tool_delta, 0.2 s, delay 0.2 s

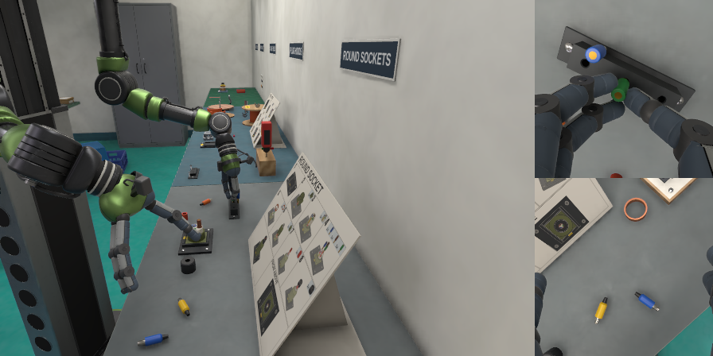R -177 331 477, 51 83 -25, -52 6 -85, 126, tips 0 -75 146, 12 74 147, -12 74 147. L -122 476 1037, 0 99 11, 44 10 -89, 1, tips 0 8 145, 12 -14 147, -12 -6 146. Base. Camera 531, 0 37 93, 100 0 0

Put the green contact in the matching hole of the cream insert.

R500500500500500500500 L473520438500500499499t500497499i500505498m500499500 B500500500
